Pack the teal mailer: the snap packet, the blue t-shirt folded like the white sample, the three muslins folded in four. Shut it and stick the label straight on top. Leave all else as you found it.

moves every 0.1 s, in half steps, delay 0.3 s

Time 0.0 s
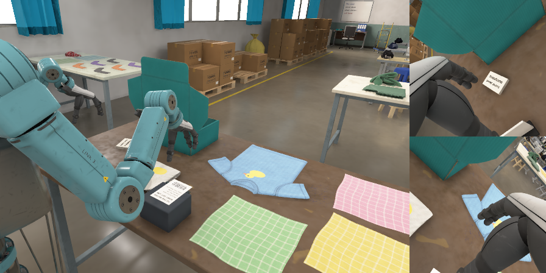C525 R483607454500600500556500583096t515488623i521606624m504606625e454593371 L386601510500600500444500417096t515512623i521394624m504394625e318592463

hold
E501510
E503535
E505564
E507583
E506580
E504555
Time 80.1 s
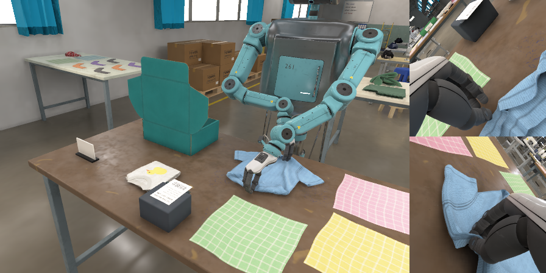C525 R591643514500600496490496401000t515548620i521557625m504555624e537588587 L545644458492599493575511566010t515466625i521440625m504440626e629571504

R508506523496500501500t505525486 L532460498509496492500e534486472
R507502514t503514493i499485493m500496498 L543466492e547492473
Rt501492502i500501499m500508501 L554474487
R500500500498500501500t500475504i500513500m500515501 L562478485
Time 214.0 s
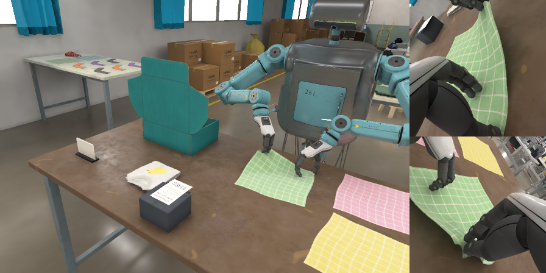C525 R566632509500600497511497401000t516539625i524551626m505548626e529597597 L606646491500600494596502528058t515491625i521417625m504417625e695591466

Li500505500m500505500
Li500504500m500505500
L499504498499500503500t501495500i500504500m500505500
Lt501495500i500504500m500505500
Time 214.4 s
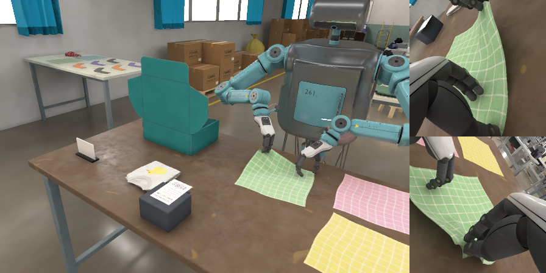C525 R566632509500600497511497401000t516539625i524551626m505548626e529597597 L606646491500600495596502528050t515489624i521424625m504424625e694590466

Lt501494500i500504500m500505500
Li500504500m500505500
L502504499t501494500i500504500m500505500
L502504499499500503500t501494500i500504500m500505500
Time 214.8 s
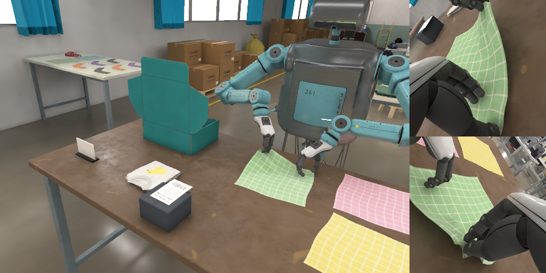C525 R566632509500600497511497401000t516539625i524551626m505548626e529597597 L606646491499600495596502528042t515487624i521429625m504430625e695591466

Lt500494500i500504500m500505500
L500504500498500504500t500493500i500504500m500505500
Lt500493500i500504500m500505500
L499506498499500503500t501493500i500504500m500505500
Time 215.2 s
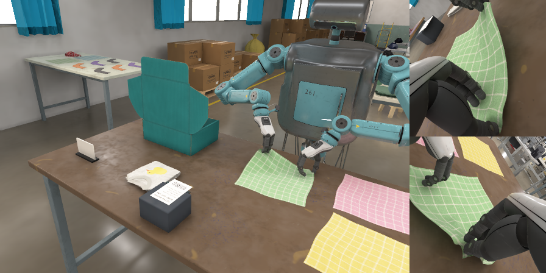C525 R566632509500600497511497401000t516539625i524551626m505548626e529597597 L607646491499600494596503528035t515485625i521434625m504436625e695591466

L499506498499500503500t501492500i500504500m500505500
L501506497498500504500t501492500i500504500m500505500
L502506499499500506500t501491499i500505500m500505499
L502506499499500506500t501491499i500505500m500506499
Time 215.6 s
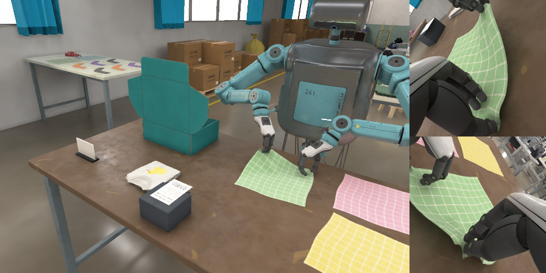C525 R566632509500600497511497401000t516539625i524551626m505548626e529597597 L606646492497600494596504527026t514481625i521438625m504442626e695591466

L502508499499500506500t501491499i500505500m500505500
L501506497499500506500t501493500i500505500m500504500
Lt501493500i500505500m500504500
L499506498t501493500i500505500
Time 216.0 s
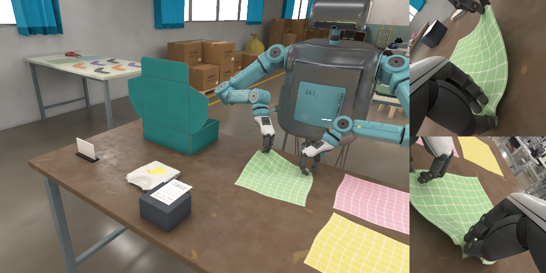C525 R566632509500600497511497401000t516539625i524551626m505548626e529597597 L606646491495600493596507527013t514474624i521444625m504448625e697591467

Lt501493500i500506499
Lt501492499
Lt501492499
Lt501492499
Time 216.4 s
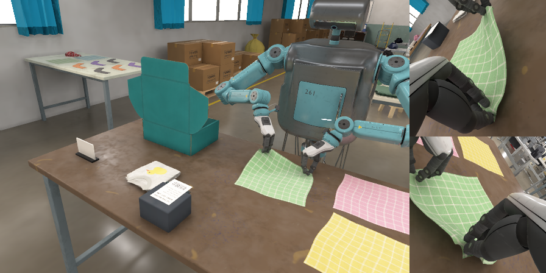C525 R566632509500600497511497401000t516539625i524551626m505548626e529597597 L606646491493599493596509527003t514469625i521449626m504453625e698591467

hold
Lt501496499i500501500
Lt501490497i500505498m500503499
Lt502484495i499510496m500505498
L499500498t502481493i499512495m500506497
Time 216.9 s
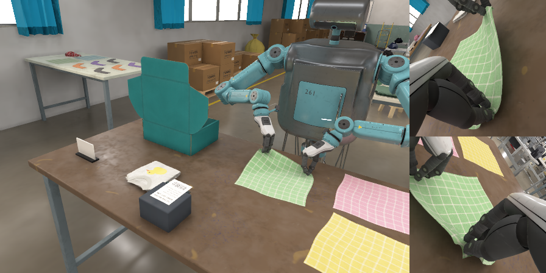C525 R566632509500600497511497401000t516539625i524551626m505548626e529597597 L606646491493599493596509527000t515465625i521451625m504453625e698592467

L496482493e494486492
L493464486t502482494e492476484
L492454481
L490454478i496507497
L489452476
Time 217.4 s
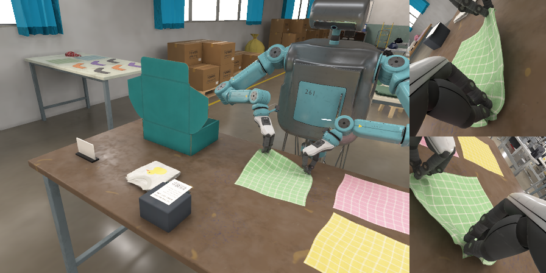C525 R566632509500600497511497401000t516539625i524551626m505548626e529597597 L606643490493599493596509527000t514458623i523456624m504456624e698591466

R497494495 L490454475
R492482484 L488460472t503495498i499501499m501498499
R486472473 L485464467t504492497i500503498m501499499
R483470468 L484464465
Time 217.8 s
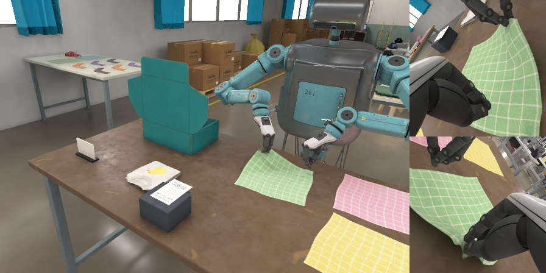C525 R566632509500600497511497401000t516539625i524551626m505548626e529597597 L604634486493599493596509527000t512457623i521454624m503454625e696585463

R480472467 L483468464t503497499i501500500m500499500
R480478463 L480478463t502501500i501497501m500498501
R475486459 L478486460e487478492
R474488457 L476488458
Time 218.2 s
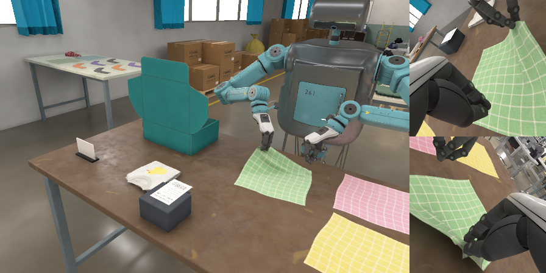C525 R563626503500600497511497401000t516539625i524551626m505548626e528596592 L601626479493599493596509527000t512458623i521454624m504452624e695579460

R478490464 L479490466i501497501
R489494481 L489494481
R497498495
Lt501500499
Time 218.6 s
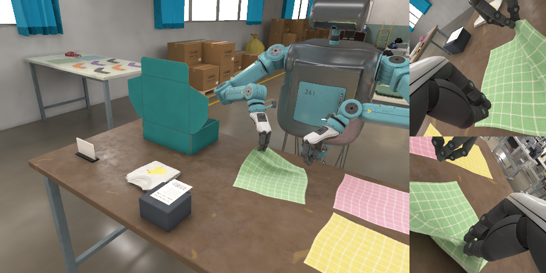C525 R558623495500600498511498401000t516539625i524551626m505548626e528594585 L596622470493599493596509527000t512459623i521453624m504450625e693575458

Lm500501499
hold
Lt501500500
hold
L500500500500498500500
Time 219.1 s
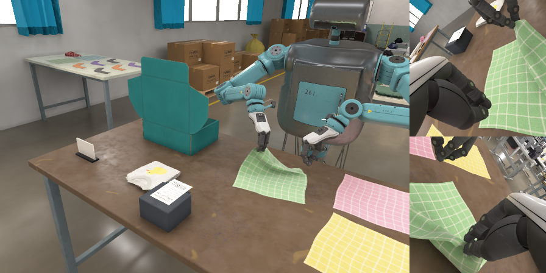C525 R557622493500600497511497401000t516539625i524551626m505548626e528593583 L595622469493599493596509527000t512460622i522452625m504450625e692574458

R507504510 L502500499502492499500t501507502i502490503m500493502
R513510523 L503500498505482497500t501525503i502472504m500475503
R517512529 L505500497508478494500t501539502i503455502m500460501
R519512528 L504500495508476494500t501535499i501463498
R519512528 L506502494507476493500t501521498i498476496
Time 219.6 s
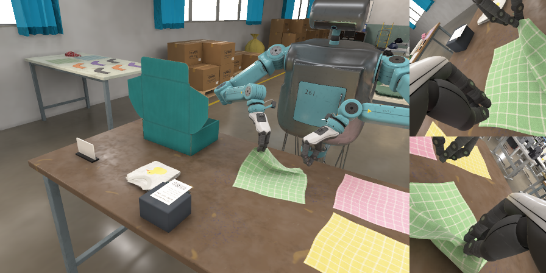C525 R558623495500600497511497401000t516539625i524551626m505548626e528594584 L596622469493600493595508531001t513463623i523447626m504447626e692574458

R517514529502500499500 L506500494507476493500i497490497m501490499
R520522533 L505500497505472497500i498496499m501495499
R523534538 L505500497502468499500t500501500
R525540541 L505500497500466500500t501500500i499501499
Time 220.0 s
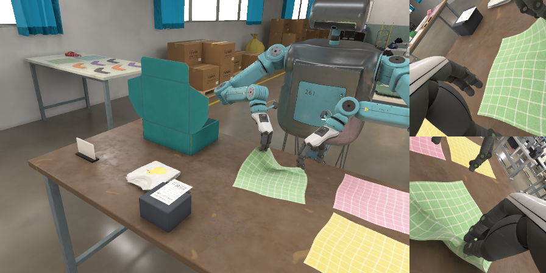C525 R562625501500600497511497401000t516539625i524551626m505548626e528595589 L597622468499600499588502548076t514500624i523407626m504410626e690575458

R522540540 L505500497500466500500t501500501
R519540535 L503504498500468500500e481506503
R515540529 L502508499500472500500
R514540524 L500510500499476498500t500499500
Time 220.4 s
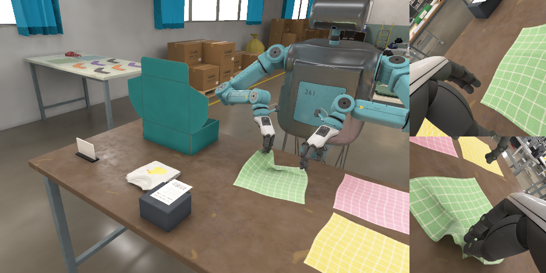C525 R567632509500600498511498401000t516539625i524551626m505548626e530598596 L598622467500600500574500567080t515501624i522406626m504406625e687577459

R511540524 L500514500499478498500
R508534519 L500508500500486500500
R505528511 L500504500500494500500
R503516505
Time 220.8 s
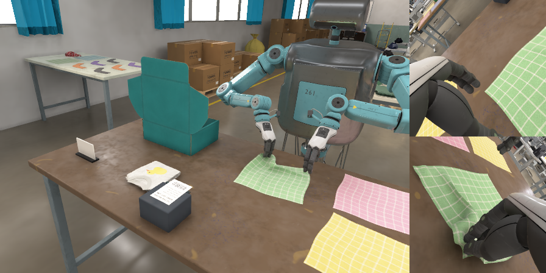C525 R570641515500600498511498401000t516539625i524551626m505548626e532600603 L598624467500600500559500580080t515501625i521406625m504406625e682579460

R501506502
hold
hold
R494504509
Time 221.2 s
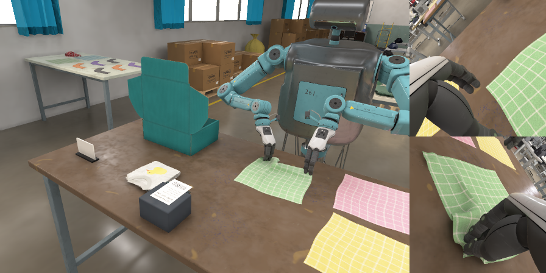C525 R571646517500600498511498401000t516539625i524551626m505548626e533601606 L598625467500600500556500583079t515500624i521406625m504406625e681580461

R488506515t501521492i496487495
R488504515t500509496i497498499m499504499
R493504512t499484500i499519502m499521501
R497504509t500467499i499537500m500538500
R496502508t500463500i499540499m500533500
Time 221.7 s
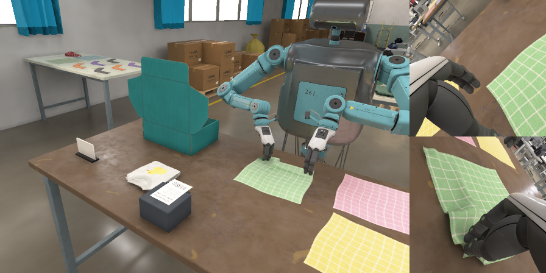C525 R570646519500600498511498401000t516539625i524551626m505548626e533600608 L598625467500600500556500583079t515500624i521406625m504406625e681580461

R496504508t500468497i498531495m501524497
R496504508t500477496i499514496m501519496
R498502508t501485496i500502499m500506499
R497500507t501495499i501497502m500500501
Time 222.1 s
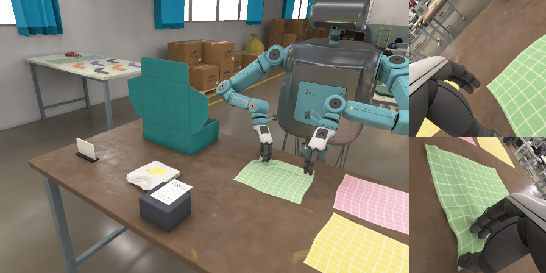C525 R569646521500600498511498401050t515515625i522580627m504580626e532599611 L598625467500600500556500583079t515500624i521406625m504406625e681580461

R496500508t501507502m499495502
R496500508t499511503i500497501
R497500507m500498500
R497500507t499507501i500496500m500498500
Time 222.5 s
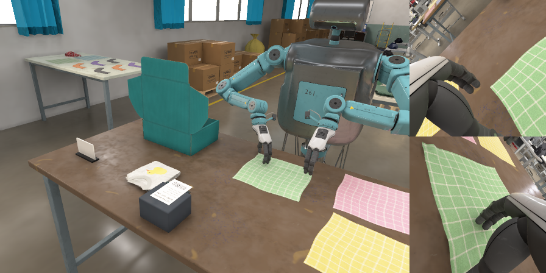C525 R568647522500600498511498401085t516493622i521592624m504593624e532598612 L598625467500600500556500583079t515500624i521406625m504406625e681580461

R496500508t500513501i500491500m500495500
R494500506t500519500i500487500m500493500
R496502505t500513500i500491500
R496498505t500507499m500496499
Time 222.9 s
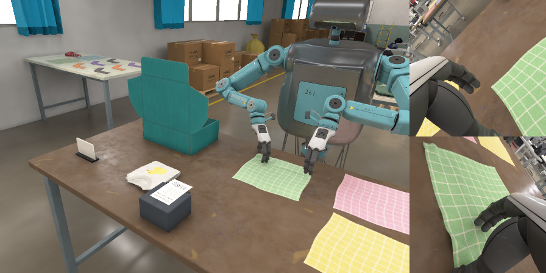C525 R567646524500600498511498401071t516503624i521589625m504589625e531597614 L598625467500600500556500583079t515500624i521406625m504406625e681580461

R497476499t500498500i500503500m500501500e489486498
R497454492500502500500t499488500i500511500m500508500e484484487
R493454478500514500500t499483500i500516500m500512501
R485468464500526500500t500486500i500513500
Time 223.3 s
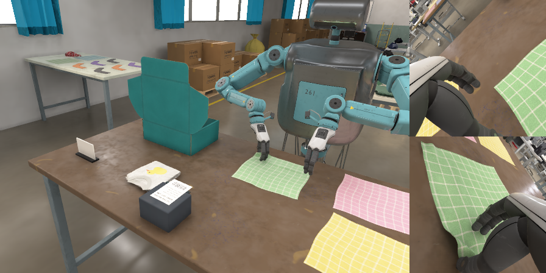C525 R567646525500600498511498401048t516517625i521577626m504583625e530595615 L598625467500600500556500583079t515500624i521406625m504406625e681580461

R485474457500532500500m500505500
R485476457500534500500
R484476458502534499500
R484478458503532501500
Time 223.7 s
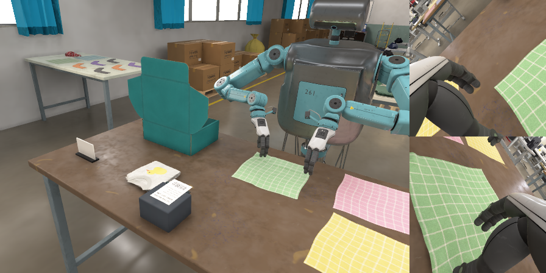C525 R565638521500600498501498400075t515503625i521592626m504593626e529595610 L598625467500600500556500583079t515500624i521406625m504406625e681580461

R482476456501532502500
R482478456501532502500
R482478456500532500500
R483478461500530500500
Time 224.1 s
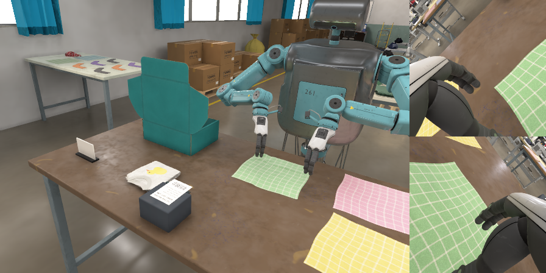C525 R561633512500600499477499403080t515499625i521594626m504594625e532601599 L598625467500600500556500583079t515500624i521406625m504406625e681580461

R490486475500520500500
R497494492
hold
hold
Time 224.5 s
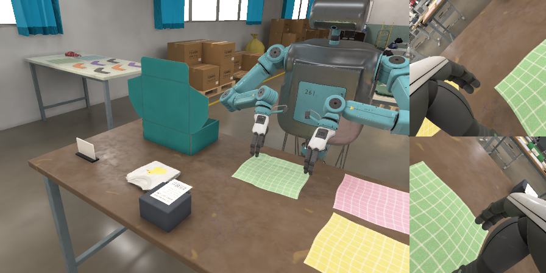C525 R558628503500600500455500411080t516499625i521594626m504594625e536604587 L598625467500600500556500583079t515500624i521406625m504406625e681580461

R498520504500502500500t500501500i500498500m500498500 L492522517497500499500t500498500i500502500m500502500
R497538509500506500500i500499500m500499500 L486544536496500498500t500496501i500504501m500501500
R496548512500508500500t500508501i500495501m500497500 L481554544497500495500t500499500i500502500m500502500
R495546511498508501500t499500500i500501500m501500500 L481552544496500498500t500496500i500504500
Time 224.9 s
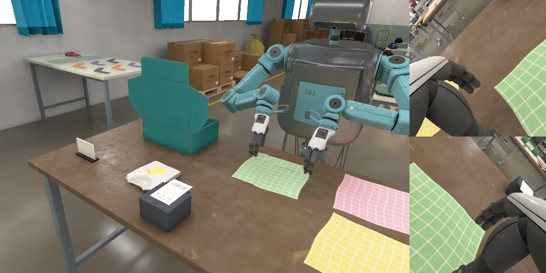C525 R557627502500600500452500412080t516499625i521594626m504594625e537604585 L598625467500600500556500583079t515500624i521406625m504406625e681580461

R495546511499508503500t500505500i500497500m500498500 L483554543496500498500t500491500i500507500m500503500e465526524
R497544509498508501500t500497499i500502499m500499500 L485552542496500498500t500501500i500499500m500501500
R499536506t500501500i500499500m500498500 L488538525
R499524503t500498500i500501500m500501500e499502506 L497526509
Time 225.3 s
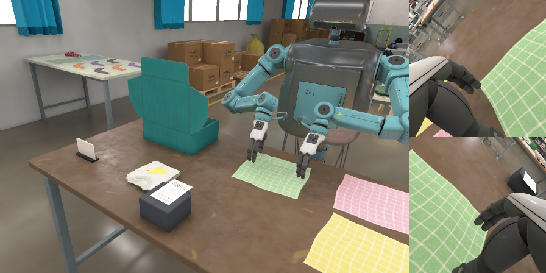C525 R556636504500600499447499415073t515504625i521591626m504592625e539607590 L595635475502600497556501583074t515498625i521409625m504408625e674587465

R500518500t500499500m500501500e497498502 L500518500
R500516500m500501500 L500518500
R500514500 L500514500
R500512500 L500512500
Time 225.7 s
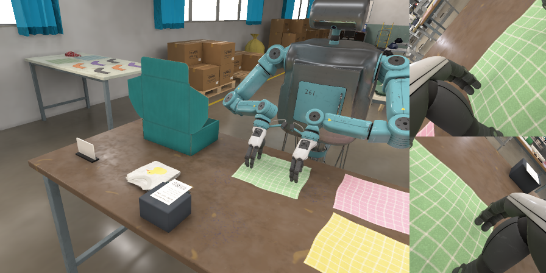C525 R556644505499600499444499417073t515503625i521591626m504591625e540608593 L593643481503600496556502583074t515498625i521409625m504409625e670591469

hold
Rm500499500 L500502500
Rt500507500i500496500m500497500
Rt501513500i500492500m500495499
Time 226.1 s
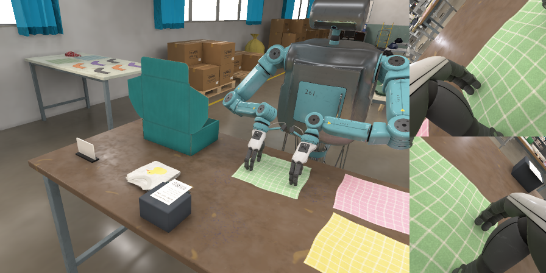C525 R556646505499600499444498417075t515502625i521592626m504592625e540609593 L593646481503600496556502583074t515498625i521409625m504409625e670592469

Rt501516500i500491500m500494500 Lt500499499
Rt501512500m500495500
Rt500509499i500495499m500494500
Rm500494500
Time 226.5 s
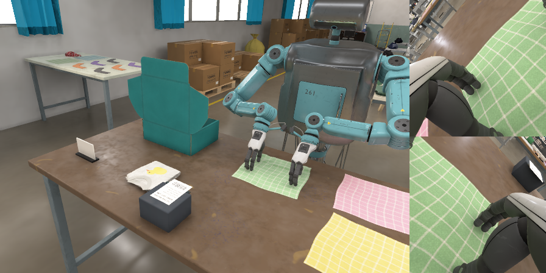C525 R556646505500600499444499417065t515507625i521586626m504588625e540609593 L593646481503600496556502583074t515498625i521409625m504409625e670592469

Rt500503500i500497500m500495500
Ri500498500m500496500 Lm500499500
Rm500497500
Rt500501500i500498500m500497500 Lt500495501i500502500m500502500
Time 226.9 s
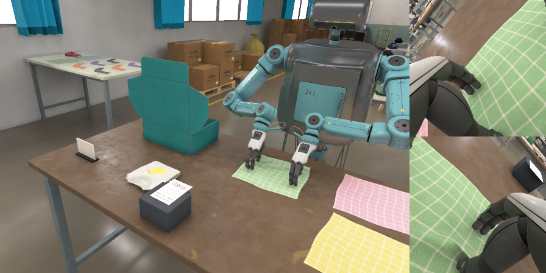C525 R556646505500600499444499417049t515516624i521580625m504581625e540609593 L593647481503600496556502583074t515498624i521409625m504409625e670592469

Rt500507499i500495500m500496500 Lt500492501i500505500m500505500
Rt501513498i500491499m500495499 Li500505500
Rt501516498i500490499m500494499 Lt500495500i500505500m500505500
Rt501513498i500491499m500494499 Lt500496500i500505500m500505500
Rt500510498i500493499m500494499 Lt500496500i500505500m500505500
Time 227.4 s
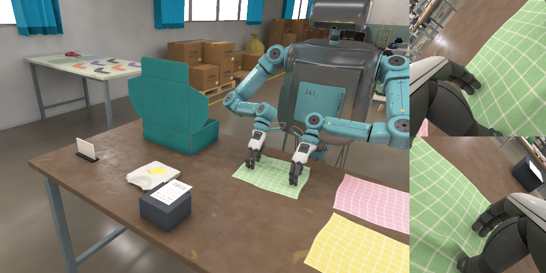C525 R556646505500600499444499417045t515517624i521577625m504577625e540609593 L593647481503600496556502583071t515496624i521410625m504410625e670592469

Rt500507499i500494499m500494500 Lt500495500i500505500m500505500
Rt500505499i500495499m500494500 Li500505500m500505500
Rt500505499i500495499m500495500 Lt500495500i500505500m500505500
Rt500505499i500495499m500495499 Lt500495500i500505500m500505500
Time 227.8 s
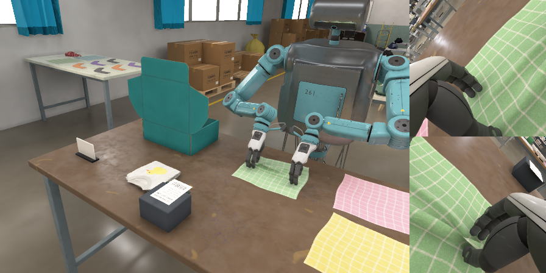C525 R556647505500600499444499417019t516533622i521566624m504570624e540609593 L593646481503600496556501583061t515493624i521417625m505417625e670592469

Lt500495500i500505500m500505500
Rt500504500i500496500m500497500 Lt500495500i500505500m500505500
Rt501504499i499496499m500497500 Lt500495500i500505500m500505500
Rt501505499i499495499m500497500 Lt500495500i500505500m500505500
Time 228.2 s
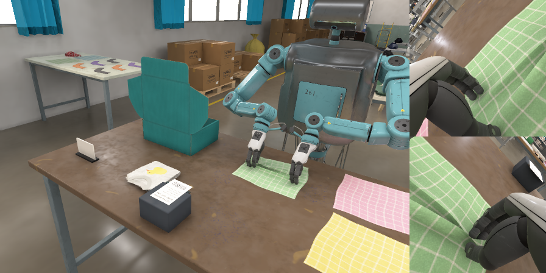C525 R556647505499600499444499417008t516539621i521560623m504563624e541609594 L593646481503600496556502583052t515490624i521423625m505423625e670592469

Rt501506498i499494499m500497500 Lt500495500i500505500m499505500
Ri500494499 Lt500494500i500505500m499505500
Rt501506498m500498500 Li500505500m500505500
Rt501505499i500495499m500498500 Lt501494500i500505500m500506500
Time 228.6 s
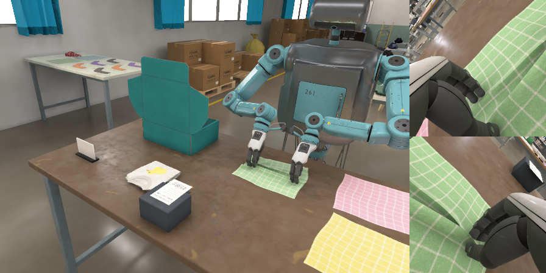C525 R556647505499600499444499417005t516539622i521559623m504560623e541609594 L593646481503600496556502583043t515487624i521429625m505429625e670592469

R500502500m500498500 Lt501494500i500505500m500506500
Rt501505499m500498500 Lt501493500i500505500m500506500
Rt501506498i500494498m500498499 Lt500493500i500505500m500506500
Rm500498499 Lt500493500i500505500m500506500
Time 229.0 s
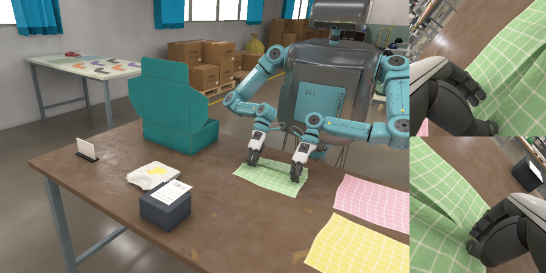C525 R556647505499600499444499417000t516542621i521556624m504557624e540609594 L593646481503600496556502583033t514483625i521435625m504435626e670592469

Rt501507498 Lt500493500i500505500m500506500
Rm500498500 Lt500492500i500505500m500506500
Lt501492500i500506500m500506500
Ri499493498 Lt501491499i500506499m500506499
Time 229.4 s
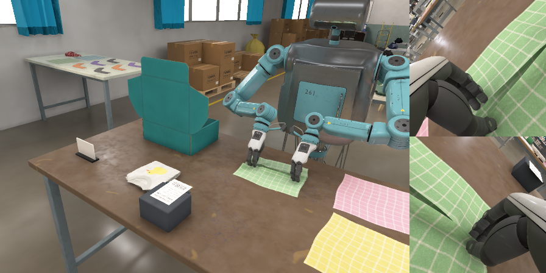C525 R556647505499600498444498417000t516543621i521556624m504555623e540609594 L593646481503600496556502583021t515478625i521441626m504442626e670592469

Rm500497499 Lt501491499i500506499m500506499
Rt500507497i499492497 Lt500491499i500505499
hold
Rt501508497 Lt500493499i500504499
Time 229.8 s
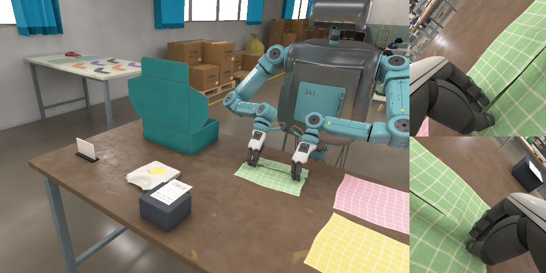C525 R556647505499600498444498417000t516543622i521557624m504555624e540609594 L593646481503600496556502583008t515472625i521447626m504450626e670592469

Lt500495499i500501500
Lt501488497i499505498m501504498
Lt501482494i499509496m501506497
Lt502480493i499511495m501507496
